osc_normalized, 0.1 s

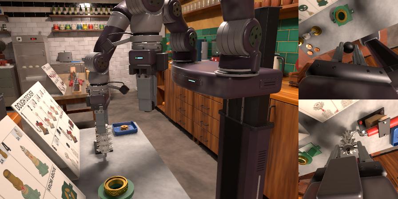R 472 23 137, -1 0 -100, -25 -97 0, 55. L 382 293 282, 0 0 -100, -57 -82 0, 31. Base. Camera 519 760 420, -28 -93 -26, -96 29 -3

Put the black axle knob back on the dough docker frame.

[0.000, 0.000, 0.000, 0.000, 0.000, 0.000, -0.56, 0.000, 0.000, 0.000, 0.000, 0.000, 0.000, 0.62, 0.000, 0.000, 0.000]
